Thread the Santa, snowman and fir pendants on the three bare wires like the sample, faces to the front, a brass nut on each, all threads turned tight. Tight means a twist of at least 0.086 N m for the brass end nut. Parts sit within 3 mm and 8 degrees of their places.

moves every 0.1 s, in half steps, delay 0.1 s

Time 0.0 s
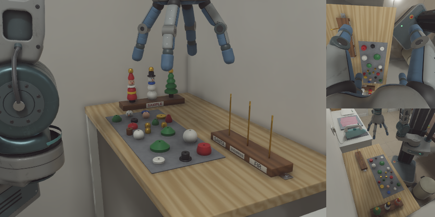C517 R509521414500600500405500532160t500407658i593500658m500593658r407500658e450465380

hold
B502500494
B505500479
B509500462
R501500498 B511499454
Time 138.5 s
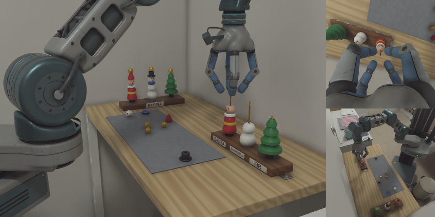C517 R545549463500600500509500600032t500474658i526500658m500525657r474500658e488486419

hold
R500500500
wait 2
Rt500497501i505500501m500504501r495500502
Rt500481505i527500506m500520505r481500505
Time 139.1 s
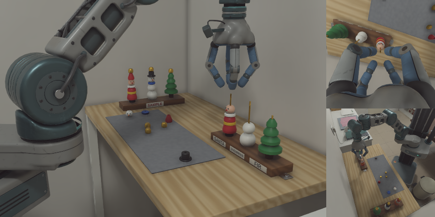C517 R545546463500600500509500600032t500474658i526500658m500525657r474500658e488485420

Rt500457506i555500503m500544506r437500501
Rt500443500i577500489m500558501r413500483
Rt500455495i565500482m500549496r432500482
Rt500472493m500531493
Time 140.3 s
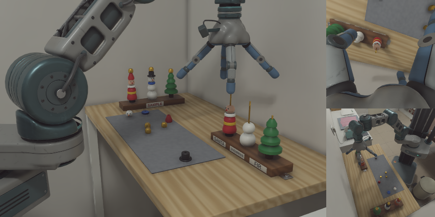C517 R542546467500600500507500600144t500419658i624500638m500582658r376500638e486485421

R433546570500486500500t500511500m500489500e474504527
R431548571500484500500t500512500m500489500e477510532
R433550570500484500500t500512500m500489500e478512536
R433552570500484500500t500512500m500489500e479514540
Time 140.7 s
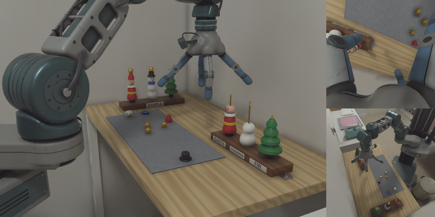C517 R528555482500600500498500600117t500433658i624500638m500570658r376500638e481485428

R433554570500484500500t500512500m500489500e480518544
R434556568500484500500t500512500m500489500
R440554564502484500500t500512494m500489499
R447548554502488500500t500512484m500488498
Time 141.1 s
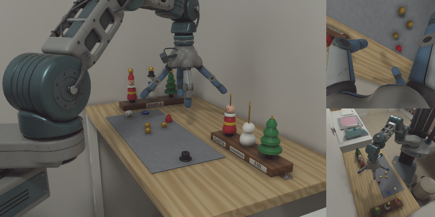C517 R514567497500600499486501599089t500449658i624500638m500557658r376500638e476489437

R457542542500492502500t500512476m500488489
R469534532t500512477m500488483
R482526521500498500500t500511485m500487473
R490516511t500510493m500488478
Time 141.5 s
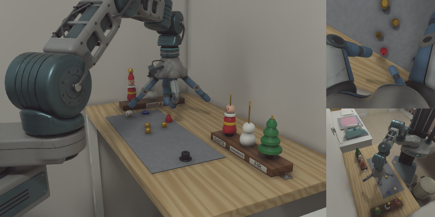C517 R505576507500600499480501598057t500465634i624500638m500542649r376500638e474492445

Rm500490486
R500502500t500506499m500490494
Rt500505500m500493498
Rm500495499
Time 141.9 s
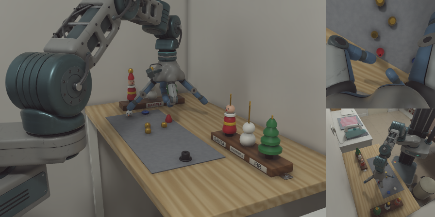C517 R504578508500600499479501598034t500476627i624500638m500528628r376500638e473493446

Rm500495500
Rt500501499i499500501m500498499r501500501
Rt500501500i499500500m500497500r499500500
R500502500t500502498i499500501m500498498r502500502
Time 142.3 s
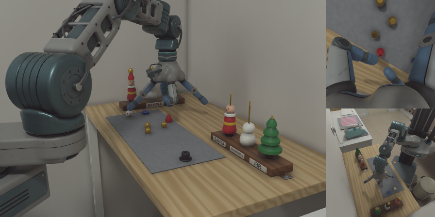C517 R504578508500600500479500598024t500479627i624500638m500522627r376500638e473493446

R500514500t500500501i501500499m500500501r500500499
R502528500i501500499m500499501
R502540500t500499501m500500501r499500499
R502544500
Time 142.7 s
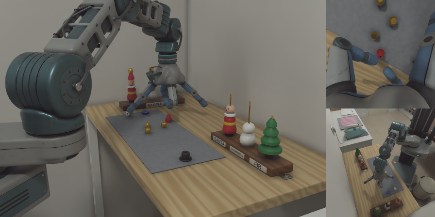C517 R504581508500600499479501598022t500480627i624500638m500521627r377500638e473494447

R502542500
R502536501
R500528500e502516501
R498518500e502516500
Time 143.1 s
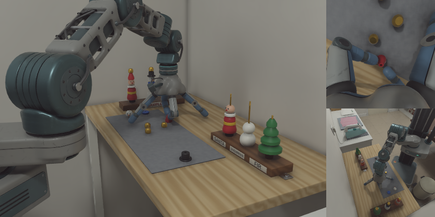C517 R505590508500600499479501598022t500479627i624500638m500521627r376500638e475498449

R500510498i499500501e502508500
hold
hold
Rt500505500m500495500
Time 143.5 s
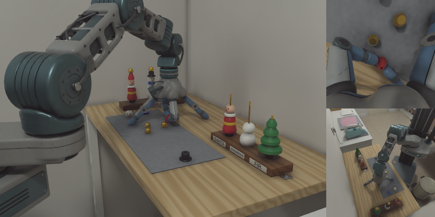C517 R505592508499600500479500598022t500479627i626500636m500521627r375500637e475499448

hold
Rt500505500i498500502m500495500
Rt500501499m500499499
Rt500503496i495500505m500495495r506500505
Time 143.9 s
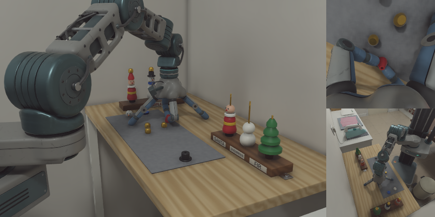C517 R505592508499600500479500598015t500483628i626500636m500518628r375500637e475499448

Rt500505495i494500506m500492492r506500506
Rt500506494m500490491
R496502501t500506495i493500506r507500506
R498500500i493500507
R498494500r507500506
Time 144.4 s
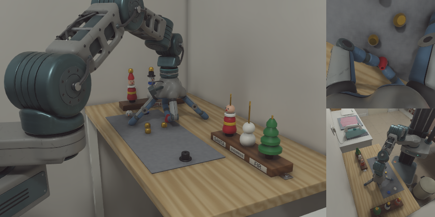C517 R505592508499600500479500598015t500484627i625500637m500517627r376500638e475499448

R498486500r507500506
R500472500i493500506r507500505
R503458497i492500506r507500505
R518446481500504500500i493500506r507500505
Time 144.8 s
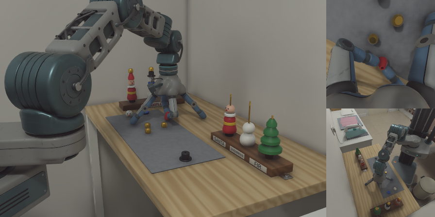C517 R504588508500600500479500598015t500484627i619500643m500517627r383500644e474498448

R534442463500508500500i493500505r507500505
R551442446500516500500i493500505r507500505
R557442441500522500500r507500504
R560444436500526500500i496500503r507500504
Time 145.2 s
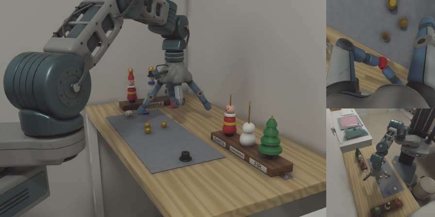C517 R509578503500600500483500599015t500484627i611500649m500517627r391500650e476492441

R562448433500530500500e521486452
R564452433500532500500i499500500r505500503
R566452434500530500500i502500499r504500502
R566454434498530500500
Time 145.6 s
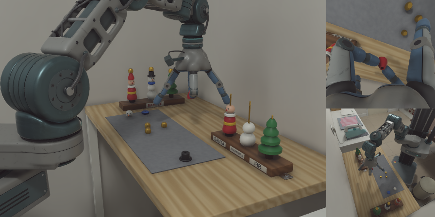C517 R524565487500600500506500600015t500484627i607500652m500517627r398500654e480488431

R564458433498530500500
R560464436500526500500
R557470441500520500500r502500500
R550480451500516500500
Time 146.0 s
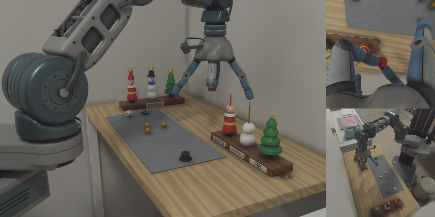C517 R537556473500600500527500596015t500484627i608500651m500517627r401500656e484486423

R538492460498512500500
R524504473
R515510484
R507510494
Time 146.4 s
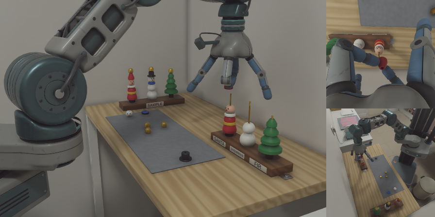C517 R545554464499600500535500594015t500484627i608500651m500517627r403500656e488486420

R501504498
hold
hold
R500502500
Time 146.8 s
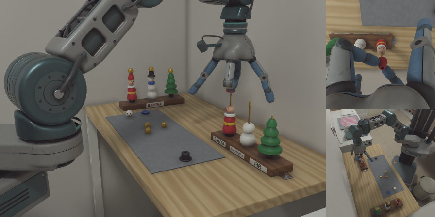C517 R546555463500600500535500594015t500484627i608500651m500517627r403500656e489487420

R502508500
R502512500
R500514500
R498516500
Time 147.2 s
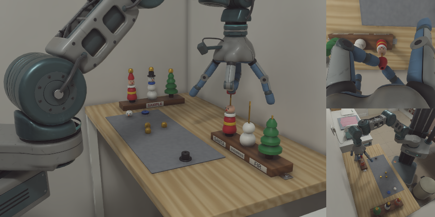C517 R546557463500600500535500594015t500484627i608500651m500517627r403500656e489487420

R498518500
R500520500
R500522500e501510496
R500522500t500506496m500489490
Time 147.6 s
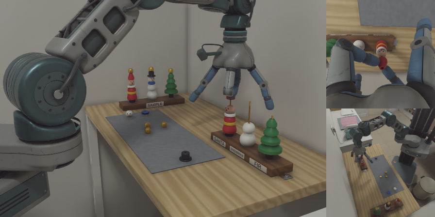C517 R546561463500600500535500594015t500484627i608500651m500517627r403500656e489488420

R502516500t500504497m500492493
R500508502t500501499m500497498
Rt500499499m500501500
Rt500497499m500503500
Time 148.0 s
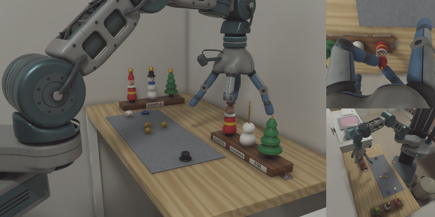C517 R546564463500600500535500594015t500483627i608500651m500517627r403500656e490489420

Rt500497500
Ri506500496r490500495
Ri507500495r483500490
Rr484500491
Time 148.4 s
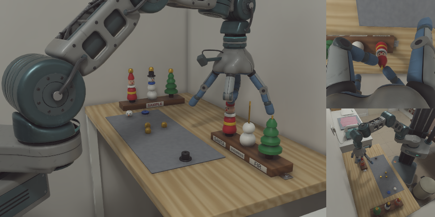C517 R546564463500600500535500594021t500480627i611500649m500520627r399500654e490489420

Ri506500495r484500489
Ri506500495r490500493
Ri506500495r492500494
Ri507500494r495500496
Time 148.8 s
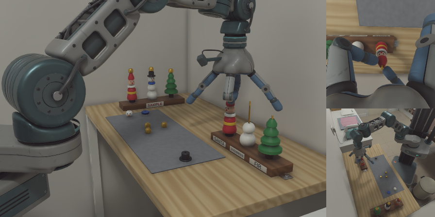C517 R546564463500600500535500594021t500480627i618500643m500520627r381500642e490489420

R500490500r496500496
R500468500
R492454508t500497500m500502500
R477450524r499500500
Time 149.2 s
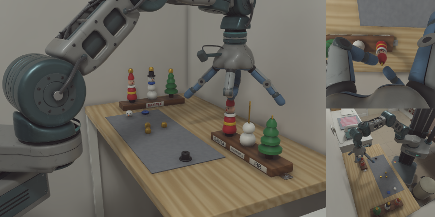C517 R546560463500600500535500594021t500480627i624500639m500520627r377500638e489488420

R457468543m500502500r499500500
R438494565500498500500
R426516576
R423522581500496500500e469502534
